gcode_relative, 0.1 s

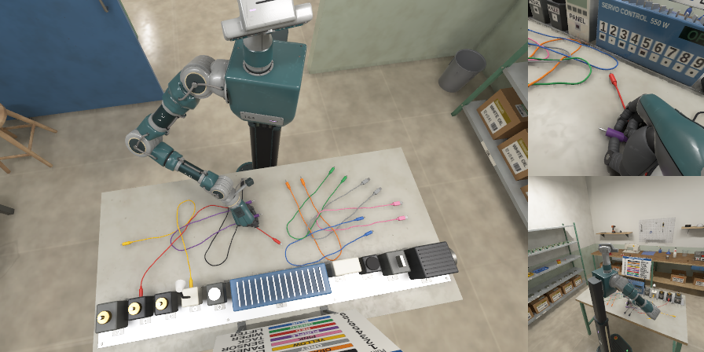R 314 30 -4, -20 36 -91, 87 50 1, 3, tips 18 33 107, 18 58 108, 7 43 74, -10 40 66, -21 39 59. Base. Camera 597 105 1142, -38 -6 -92, -18 98 1

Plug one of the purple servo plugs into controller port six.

G91 G1 X0.0 Y0.0 Z0.0 A0.0 B0.0 C0.0 S0.0
M100 (thumb) 0.5 4.1 -1.9
M100 (index) 0.6 -3.2 -2.3
M100 (middle) 0.0 0.0 -1.0
M100 (ring) 0.0 0.0 -1.0
M100 (little) 0.4 0.5 -1.0
